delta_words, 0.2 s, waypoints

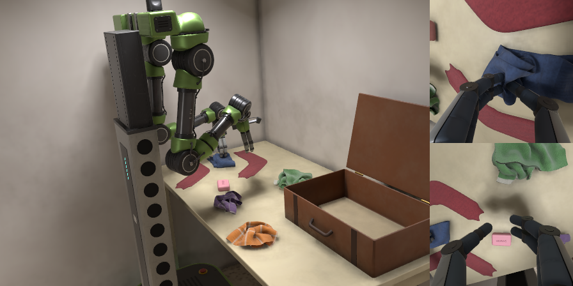R 90 624 1802, 15 98 8, 14 6 -99, 30, tips 0 -24 145, 12 23 146, -12 23 146. L -28 757 2105, 10 93 -36, -26 37 89, 2, tips 0 17 143, 12 -3 147, -12 -2 146. Base. Camera 815, -3 31 95, 100 9 0

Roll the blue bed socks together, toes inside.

R right 0 open 1t500500500m500500500 L left 1 down 14 away 6 tipnear 3 ccw 2 tipright 1 close 2t500491497i500510495m500509496 B500500500
